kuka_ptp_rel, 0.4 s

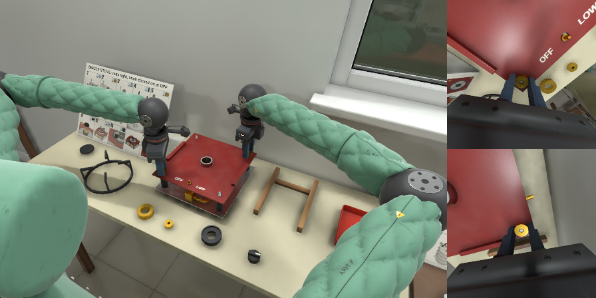R joints 101 14 -97 90 -80 86 -23, 768 141 100, 0 0 -100, 99 14 0, 27. L joints 111 70 -104 138 98 -89 -163, 517 299 99, 0 0 -100, -76 -65 0, 26. Torso joints 459. Base. Camera 121 -279 731, 60 49 -63, 64 -76 2

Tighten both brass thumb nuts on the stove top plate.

R: GRIP(17.7)
L: PTP_REL {A1 0.99, A2 -0.14, A3 -0.93, A4 0.09, A5 0.24, A6 0.16, A7 32.41}
L: GRIP(39.4)
